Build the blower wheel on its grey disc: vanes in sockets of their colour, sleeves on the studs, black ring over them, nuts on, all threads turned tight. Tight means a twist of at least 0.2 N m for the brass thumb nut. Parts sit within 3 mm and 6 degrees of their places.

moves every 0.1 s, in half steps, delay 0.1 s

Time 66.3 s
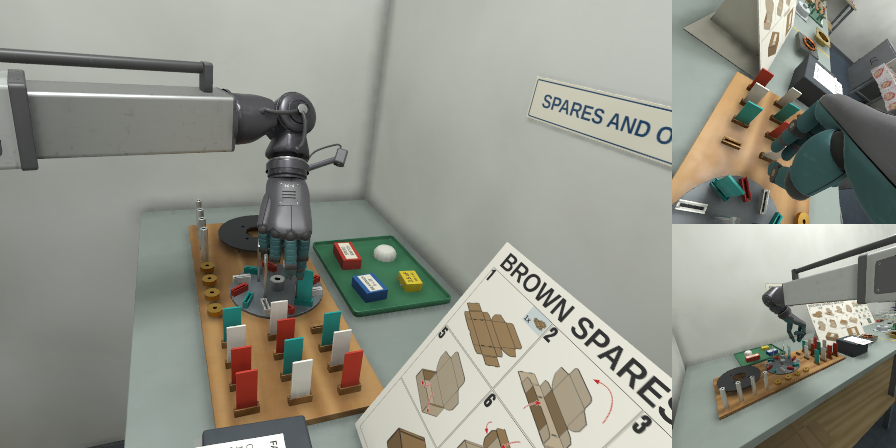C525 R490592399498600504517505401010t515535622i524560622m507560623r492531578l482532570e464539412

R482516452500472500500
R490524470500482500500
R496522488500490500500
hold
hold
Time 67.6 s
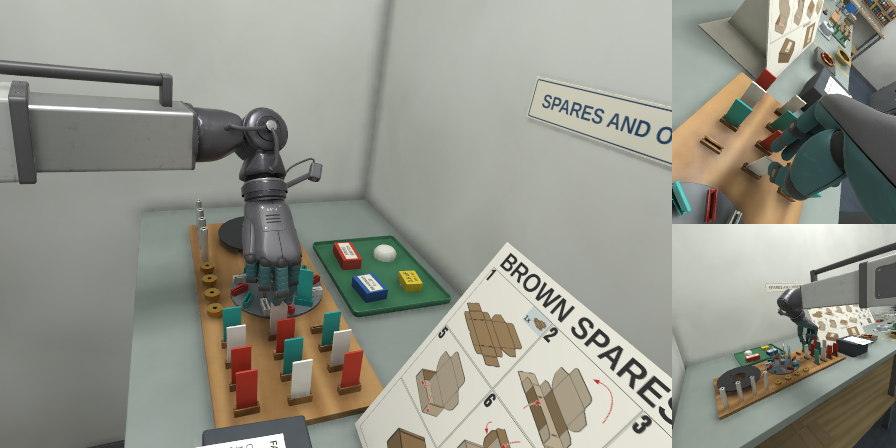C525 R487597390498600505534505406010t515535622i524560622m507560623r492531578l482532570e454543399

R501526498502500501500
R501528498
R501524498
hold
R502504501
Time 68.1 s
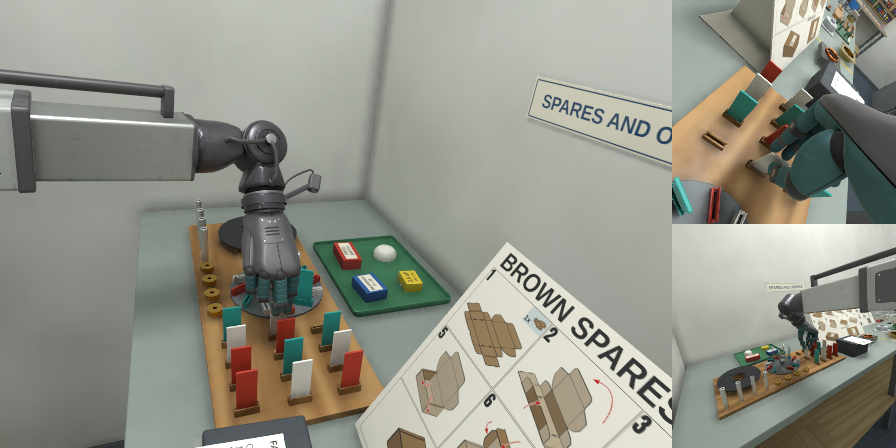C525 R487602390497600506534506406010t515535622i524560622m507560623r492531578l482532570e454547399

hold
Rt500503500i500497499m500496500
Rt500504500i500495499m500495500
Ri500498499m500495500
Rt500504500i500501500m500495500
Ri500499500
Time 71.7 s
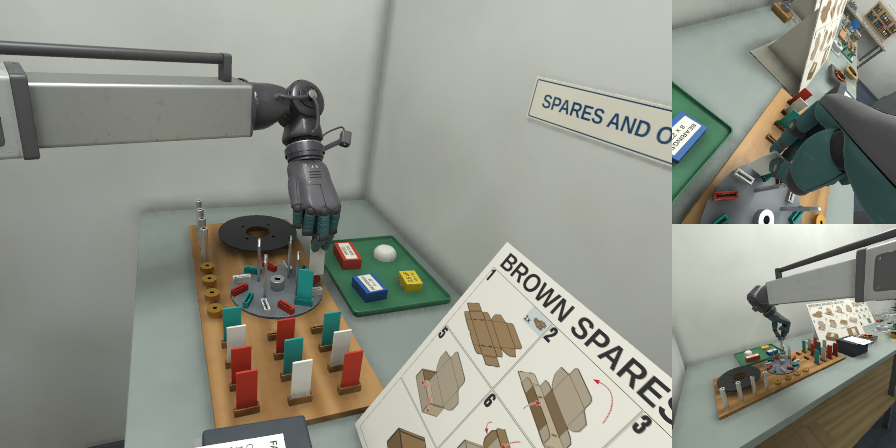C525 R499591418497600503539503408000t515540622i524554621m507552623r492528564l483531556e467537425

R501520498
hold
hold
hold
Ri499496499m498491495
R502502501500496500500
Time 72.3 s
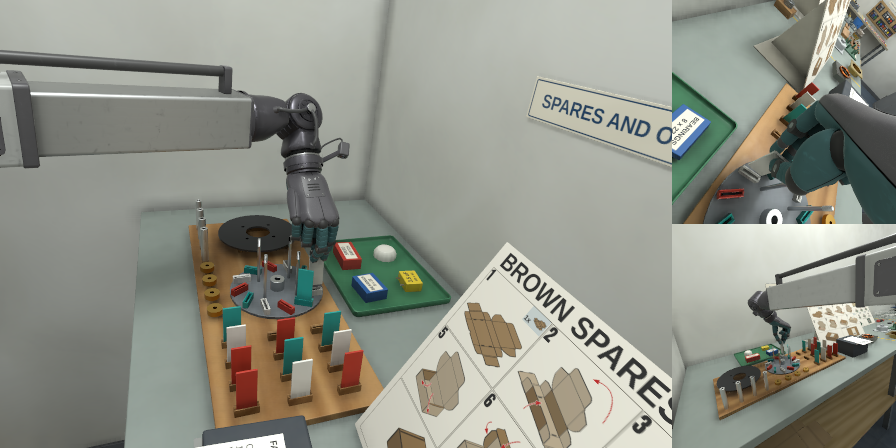C525 R499595418498600503539504408000t515540622i524554621m507552623r492528564l483531556e466542425

R501506503497492501500
R500508506497488503500
R500510504
R500512500
R501512498
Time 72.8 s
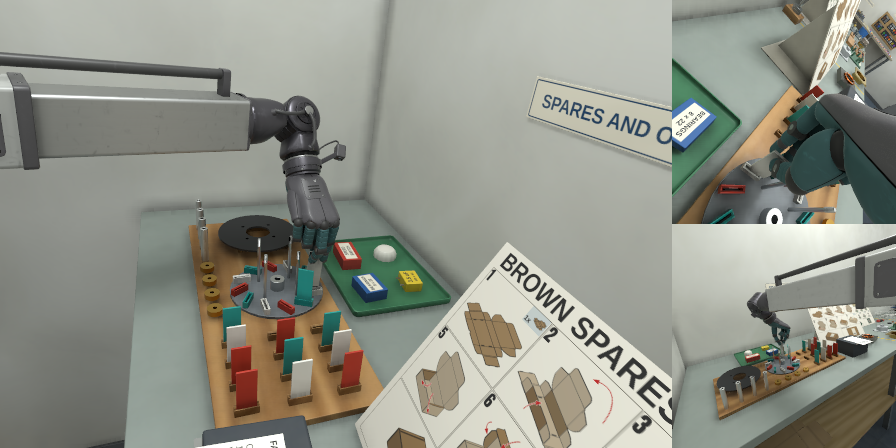C525 R499597419496600501544503410000t515540622i524555621m505552623r492528564l483531556e466543426

R501510498
R503510499
R501500498
hold
Rt500512495i498494498
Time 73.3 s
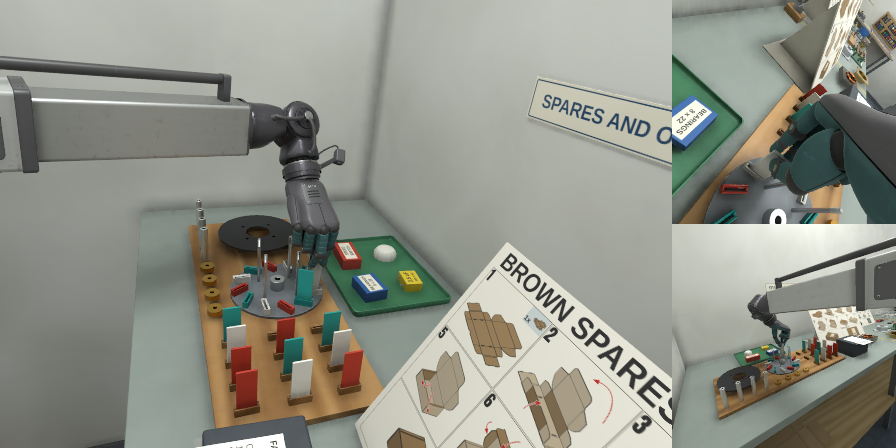C525 R499598419497600501544503410000t515540622i524554621m505551622r492528564l483531556e466545426

R502500501
hold
hold
R501496498
R503490497
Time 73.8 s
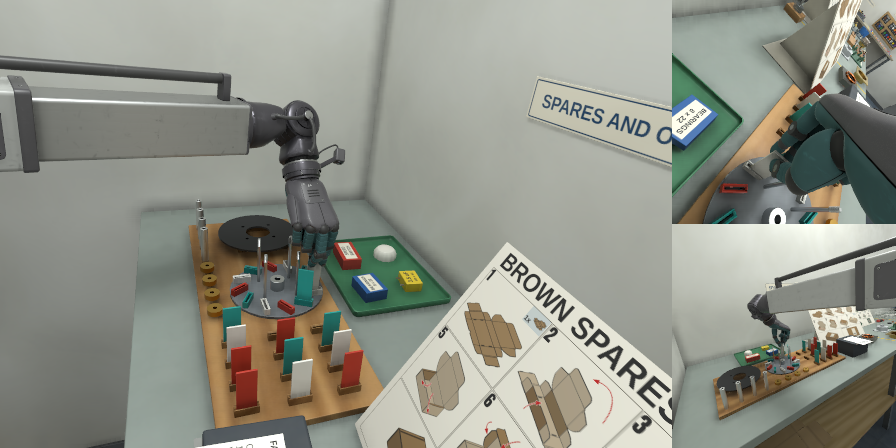C525 R499598419496600501544503410000t515539622i523554621m505551622r492528564l483531556e466545426

R505486493
R506486490
R504490491
hold
hold
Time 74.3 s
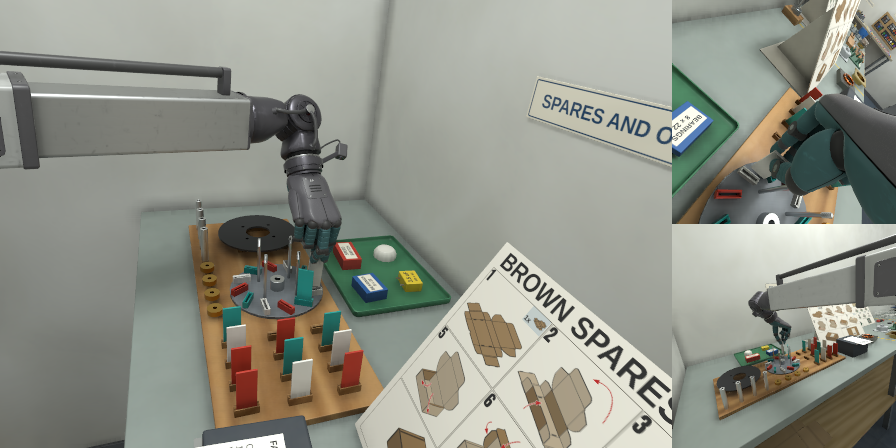C525 R500595417496600501544503410000t515539622i523554621m505551622r492528564l483531556e466542425

hold
R502502501501496498500
R499504504503490493500
R495506507504488489500t499512495
R496508505504490489500
R499510502502494494500
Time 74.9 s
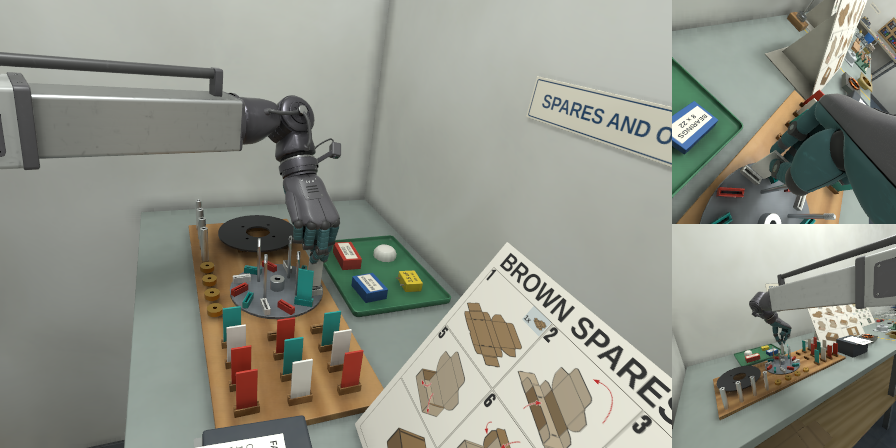C525 R499596418500600503548502412000t515539622i523554621m505551622r492528564l483531556e462543424

R500512500
R501512498
R501512498
R503512499
R502512501
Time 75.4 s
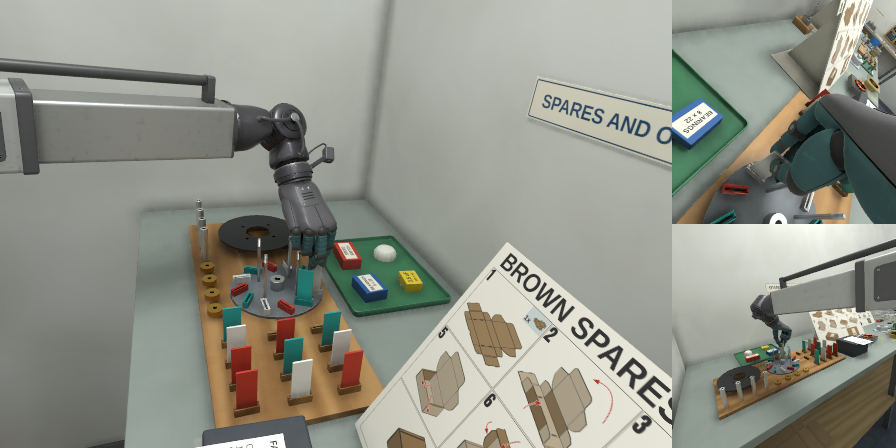C525 R499599419503600504551502414000t514539622i523554621m505551622r492528564l483531556e460546423

R500512500
R501510498
R503506499
R501500498
hold
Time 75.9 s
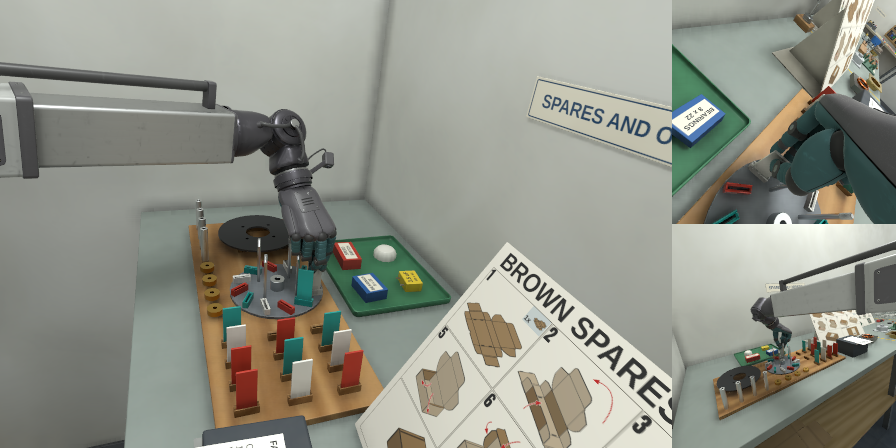C525 R499601419503600504551502414000t514539622i523554621m505551622r492528564l483531556e461548423

hold
hold
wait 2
Rt499508497i500496499m500494497
Rt500502499i500499499m500498499r500500499
Rt500499500i500501500m500501500r500500499
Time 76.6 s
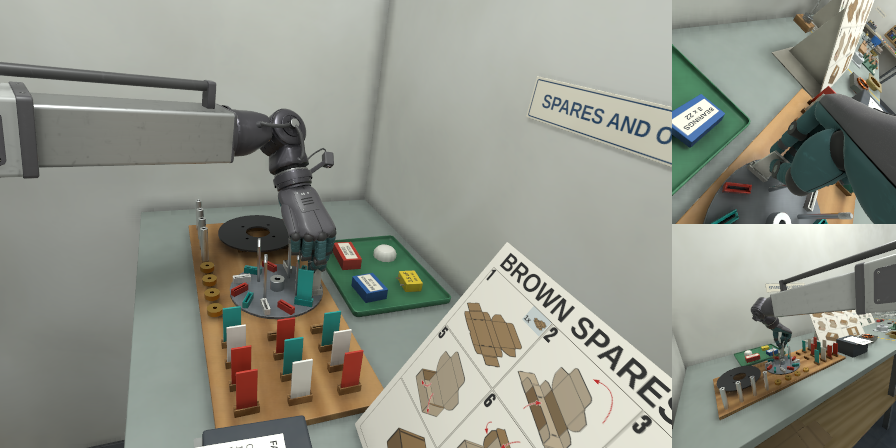C525 R499601419503600504551502414000t514539622i523554621m505551622r492528564l483531556e460547423

Rr499500500
Rm500501500r499500500
Rt500499500i500501501m500501500r500500499
Rt500497500i500504501m500504500r501500500
Rt500496500m500503500
Rt500498500m500504500r500500503l500500502
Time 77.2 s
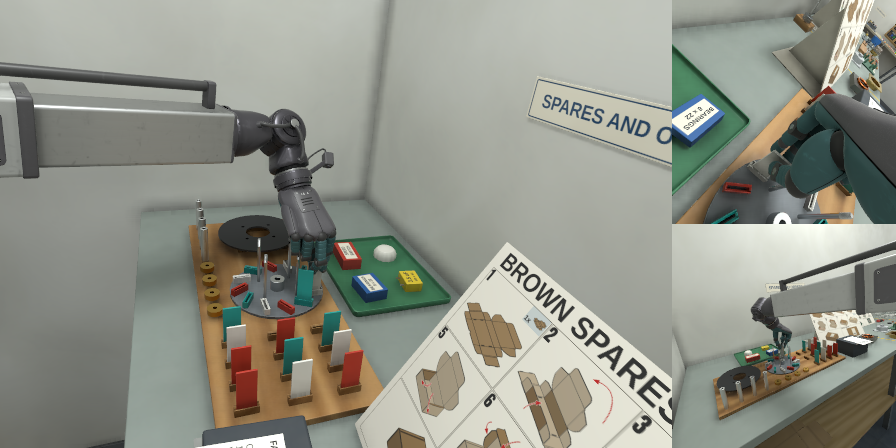C525 R499601419503600504551502414006t515536622i523557622m505555623r493528565l484531556e460547423

Rm501504500r499501506l499500508
Rt500501500l499500506
Ri501501500l499501509
Rr499502505l500501505
Rr499502505l500501504
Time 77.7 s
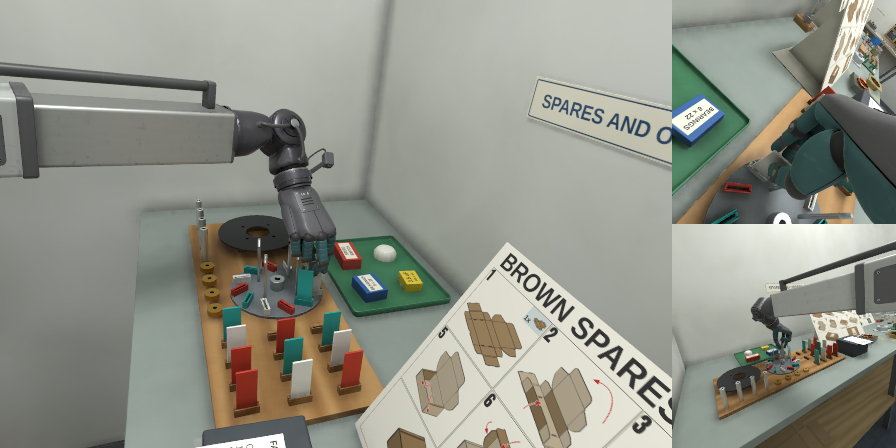C525 R499601419503600504551502414010t515535622i523559622m506560623r492529571l482531564e460547423

Rr500501503l500501502
R503496499r500501502l500501502
R503478499r500500502
R499458491500502500500
R491450462501506503500l500500503
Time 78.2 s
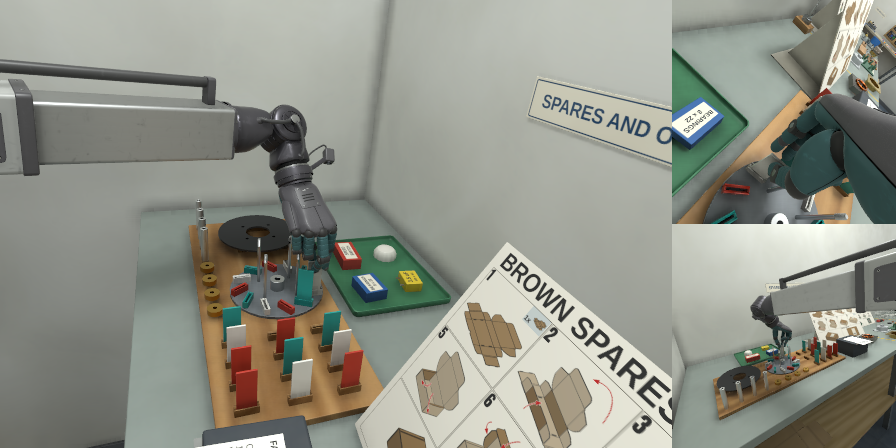C525 R499598418503600504551502414010t515535622i524560622m506560623r491531577l482533568e461546423

R487452430500510504500
R482468405500512504500l500500501
R478486392500514504500l500500501
R477500390500514504500
R480508398500514506500
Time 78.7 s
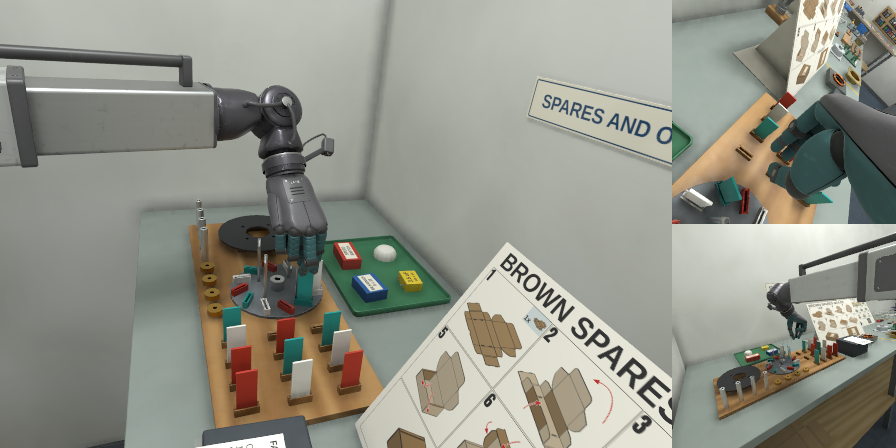C525 R494590397500600505542504410010t515535622i524560622m506560623r491531578l482532570e458537408

R484516414500510504500
R487524435499508504500
R492528460499506502500
R498528482499504502500
R500518494
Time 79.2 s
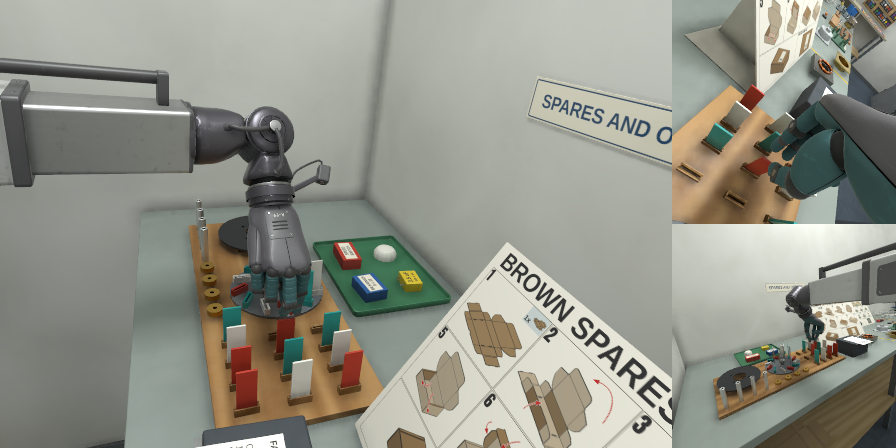C525 R490595380498600506535506407010t515535622i524560622m506560623r491531578l481532571e456540391

hold
R502500501
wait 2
R500502500
R502514501
R502526501497498501500
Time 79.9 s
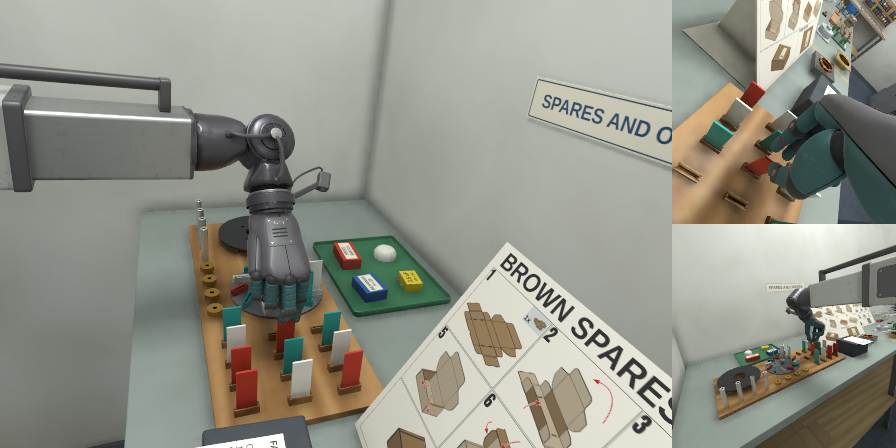C525 R490596380497600505535506406010t515535622i524560622m506560623r491531578l481532571e457542390

R502528501
R502524501
hold
hold
Rt500502500i500498499m500499500
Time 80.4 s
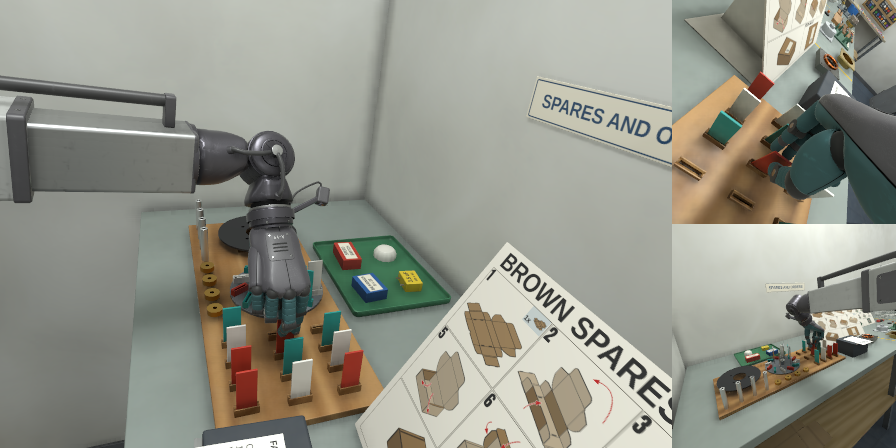C525 R490602380497600504536505407010t515535622i524560622m506560623r491531578l481532571e457547391

Rt500505500i500495499m500496500
Rt500505500i500498500m500496500
Rt500505500i500501500m500495500
Rt500505500i499500500m500495500
Rt501500500i500496499m501500500
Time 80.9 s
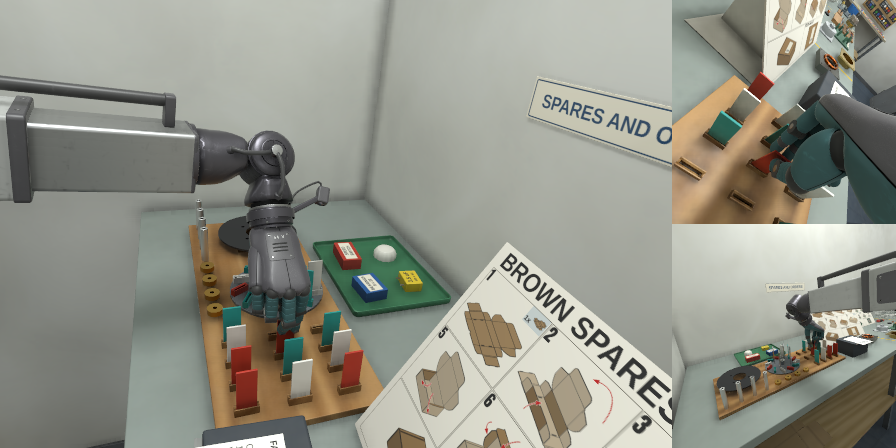C525 R490602380497600504536505407002t515540622i524558622m506556623r491531578l481532571e457547391

hold
Rt500500499i500496499m500501499
Rt500508498i499500500m499496499r500500499l501500500
Rt501513495i499498499m499493497r500499496l501499497
Rt502517494i499496499m499492497l502499496
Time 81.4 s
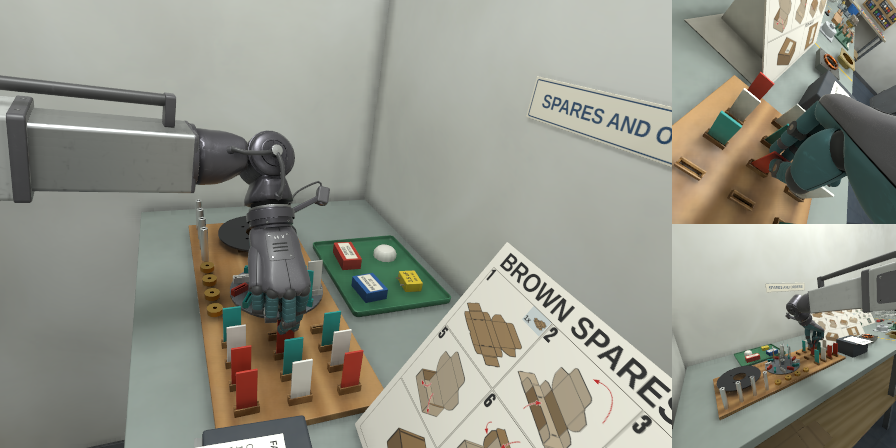C525 R490602380497600504536505407000t515540622i524555621m506555623r491531578l482532570e457547391

Rt502515494i499494498r500499496
Rt502514494m500492496r500499496l502500496
Ri498493498m500491496r500499496l501499496
Rr500499496l501499496
R500498500t501513494r500499496l501499496
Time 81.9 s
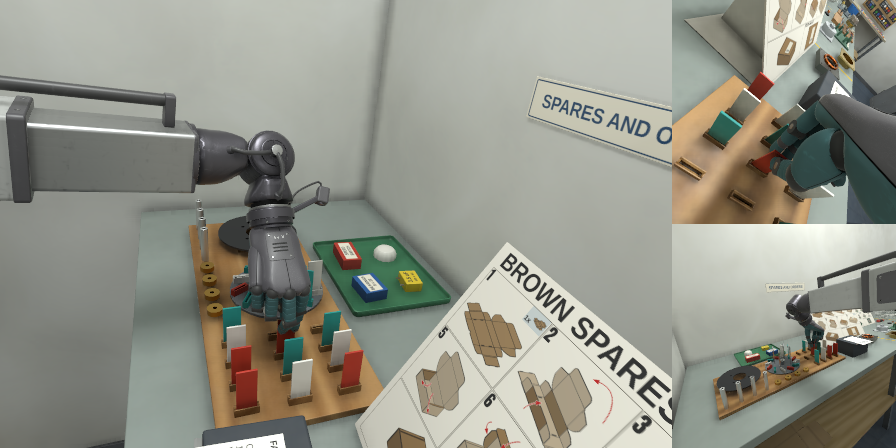C525 R490602380497600504536505407000t515542622i524555621m507555623r492530573l483531564e457547391

R502482501i499494498r500499496l501500496
R502462501500496500500r500499496
R503440508500490500500i499495499m499493497r500499496l500500498
R505428521500484500500
R510426545500478500500r500500497l500501499
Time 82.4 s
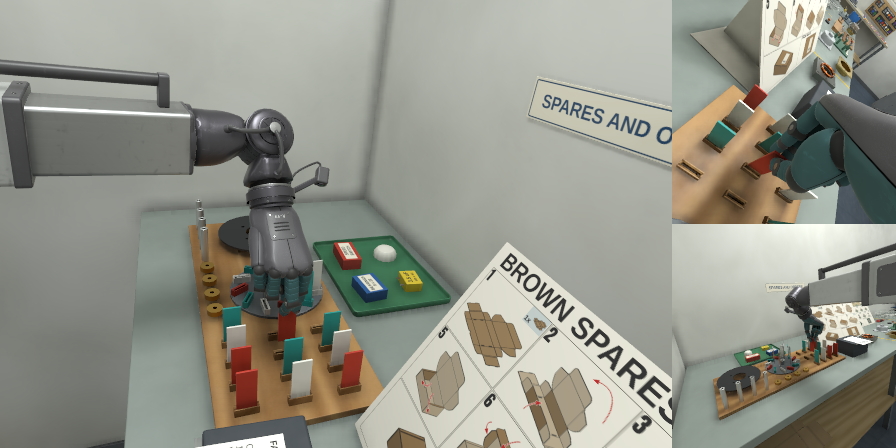C525 R491595381497600504539505408000t515541622i524554621m507554623r492528568l483530559e456541391

R515432566499476497500
R519446583499474497500
R520462592501474498500m499492496r500501498l501500500
R519476598501472498500
R521486601501472498500
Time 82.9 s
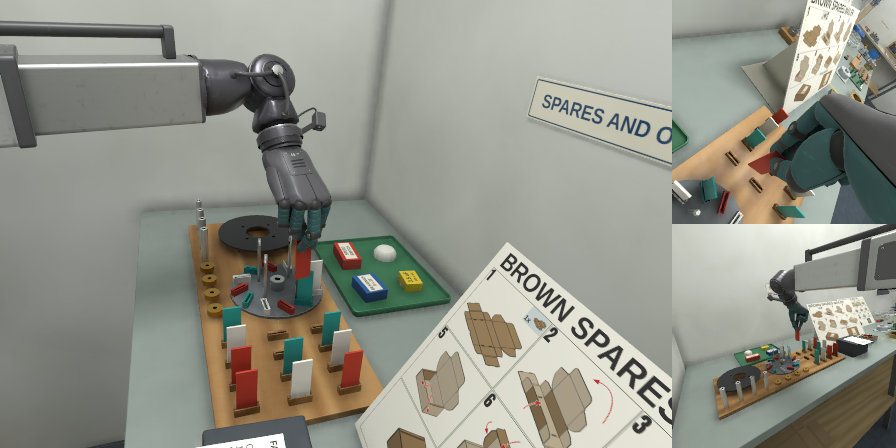C525 R495578401497600503559504420000t515541622i523554621m507554623r492529565l483531557e456528404

R521498601501472498500
R520510596503474499500
R516536575503476499500
R511560549500478500500
R507568526500482500500
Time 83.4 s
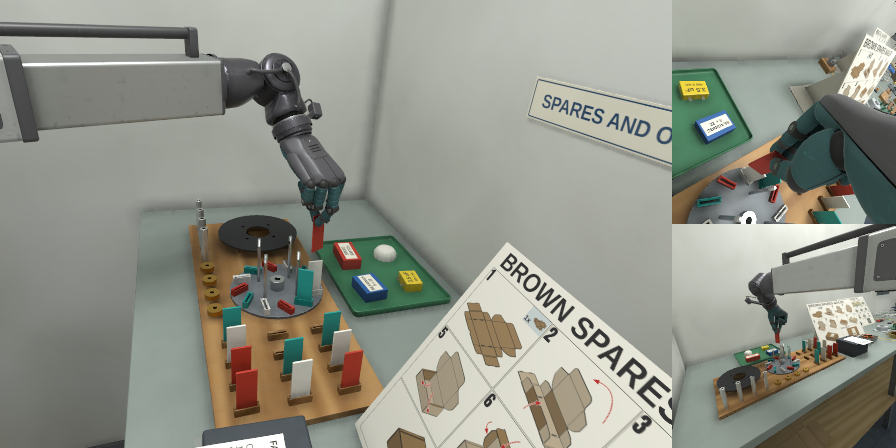C525 R499582424498600502577503436000t515541622i523554621m507554623r492529565l483531557e457529422

R503562510503486499500
R502548501503492499500
R501534498502496501500
R501518498500498500500
R501506498
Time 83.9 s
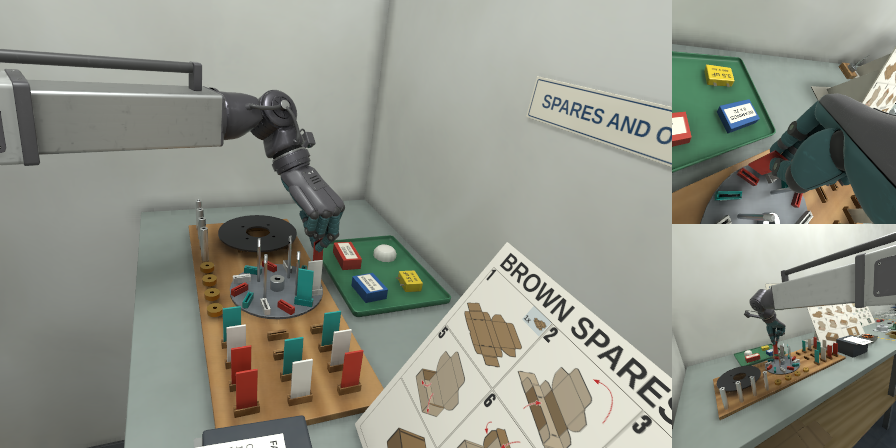C525 R499595427498600502582503443000t515541622i523554621m507554623r492529565l483531557e456541423

hold
hold
hold
R499502502499502502500
R496506505499504502500
R493506508497506503500
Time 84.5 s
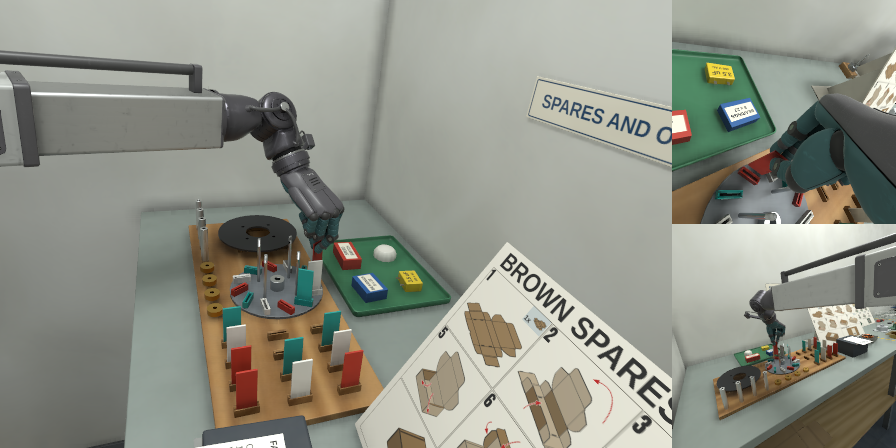C525 R499595427498600502582503443000t515541622i523554621m507554623r492529565l483531557e456542423

R493506506
R499508502i499496499m498491496r499500498
R501512498
R503512499
R503510499
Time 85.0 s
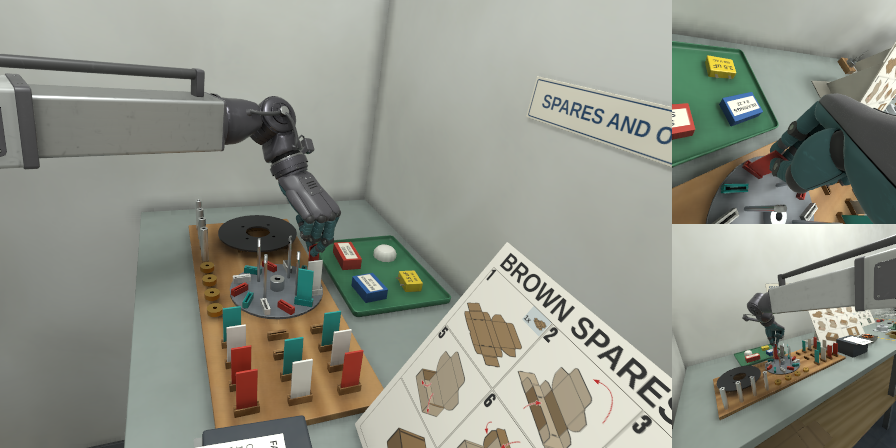C525 R498598428496600500580503441000t515541622i523555621m505553623r492529564l483531557e456544425

R501500498
hold
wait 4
R503500499
R503494499t501513495
R503490499
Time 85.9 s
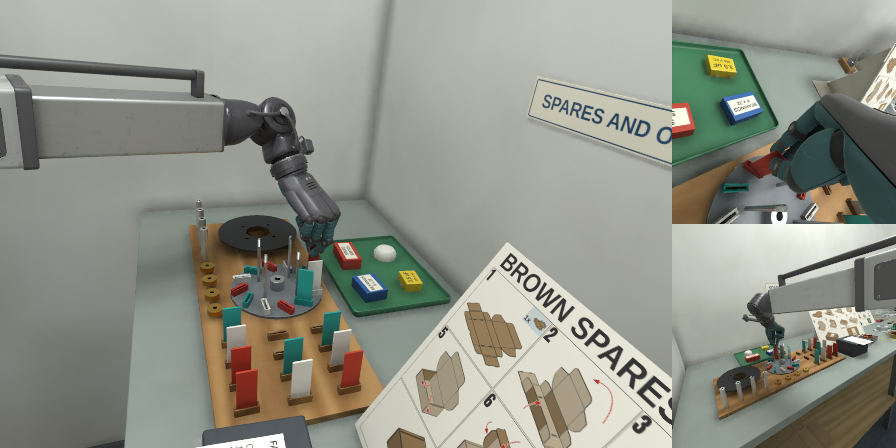C525 R498598428496600500580503441000t515541622i523555621m505553623r492529564l483531556e456544425

R506486496
R509484493
R509490493
hold
hold
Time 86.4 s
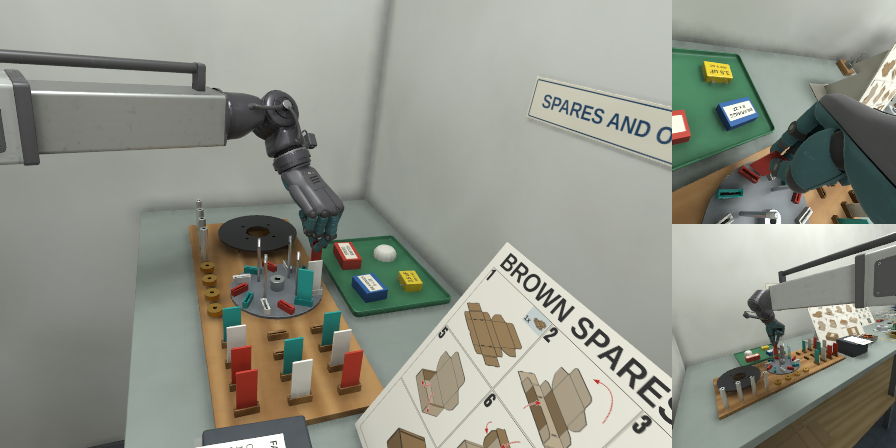C525 R499595427496600501580503441000t515540622i523555621m505553623r492529564l483531556e457541424

hold
R499502502500498500500
R497504503501494498500t500514495
R494506504503488499500
R497508503503488499500
R499510502
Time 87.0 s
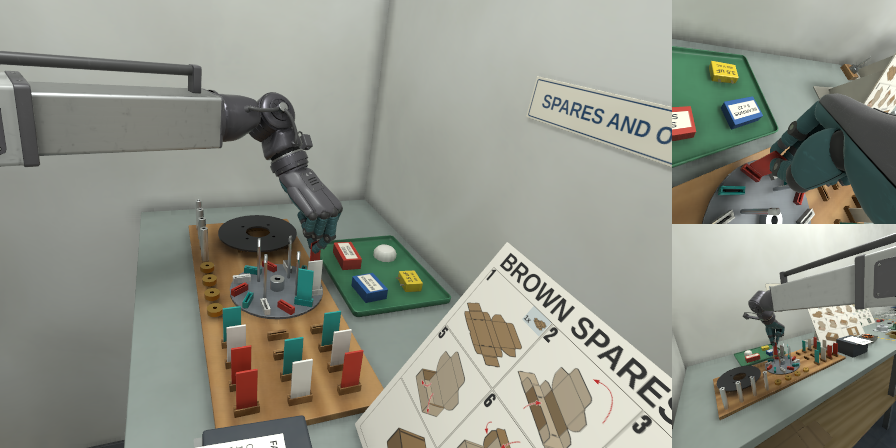C525 R498596428497600501583503444000t514541623i523555621m505553623r492529564l483531556e456542424

R502512501
R501512498
R501512498
R501512498
R502512501
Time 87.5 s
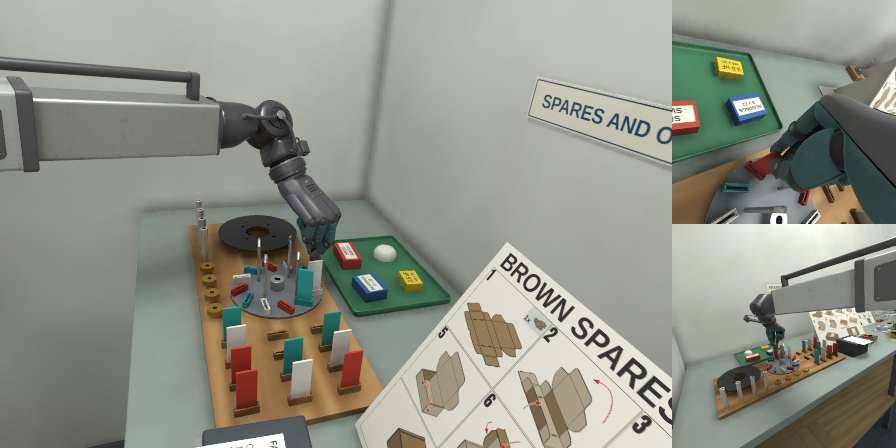C525 R498599428497600501585503447000t514541623i523555621m505553623r492529564l483531556e455545423

R503512499
R503510499
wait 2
Rt500507497i500498499m500495497r500500499
Rt500501500i500499500m500499500r500500499l500500501
Rt500499500i500501500m500501500r499500500l499500500
